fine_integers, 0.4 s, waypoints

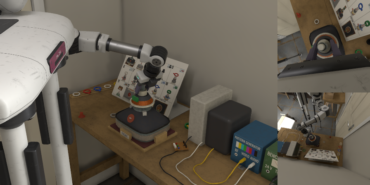R 643 -388 979, 42 30 -86, 58 -81 0, 41. Base. Camera -714 -422 1635, 90 3 -44, 4 -100 0
64284,-38760,97931,-27439,-8793,-7633,4110,0,0,0

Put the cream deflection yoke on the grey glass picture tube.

64284,-38760,95531,-27521,-8622,-7665,3327,1,1,1
